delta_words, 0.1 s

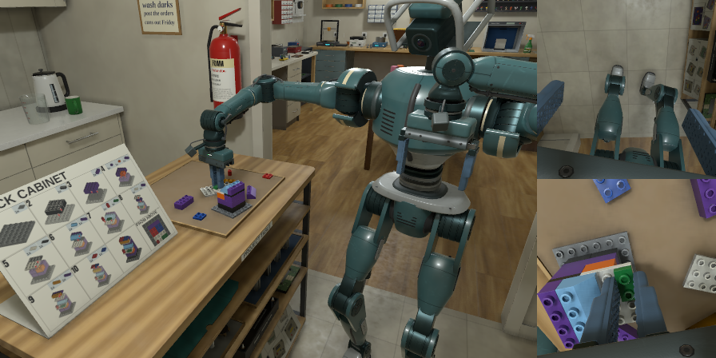R -170 519 1065, 0 100 0, -79 0 61, 15. L 319 311 665, 0 100 0, -77 0 64, 110. Base. Camera 613, -1 43 90, 100 1 0

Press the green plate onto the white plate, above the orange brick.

R down 8 tipaway 0 close 15 L left 1 B500500500
